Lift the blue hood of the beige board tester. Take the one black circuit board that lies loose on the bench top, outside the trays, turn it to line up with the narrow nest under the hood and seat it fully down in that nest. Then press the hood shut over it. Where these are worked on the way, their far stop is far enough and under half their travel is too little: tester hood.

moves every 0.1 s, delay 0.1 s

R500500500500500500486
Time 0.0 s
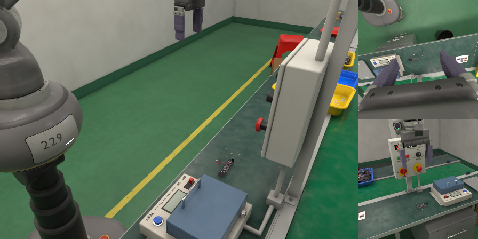C533 R507565473500600500555500584094e439468441

R499502496499498500500
R498506491498496500500
R494514480496491499500
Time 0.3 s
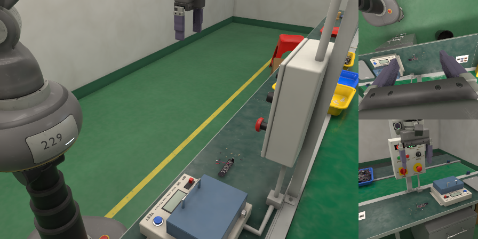C533 R507565472500600499554500584080e439468441

R491523467493485498500
R487533453489478498500
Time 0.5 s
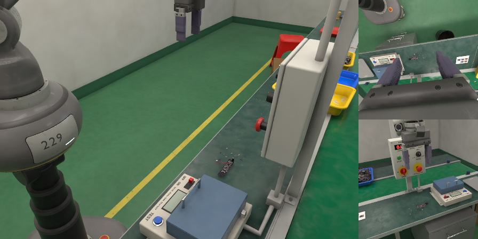C533 R506568469501600497549502587080e438468440

R484541442487472497500
R482546434485469497500
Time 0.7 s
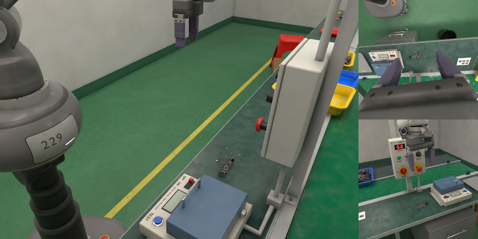C533 R505572463502600493541506591080e438468439

R481549430484467497500
R481550428483466497500
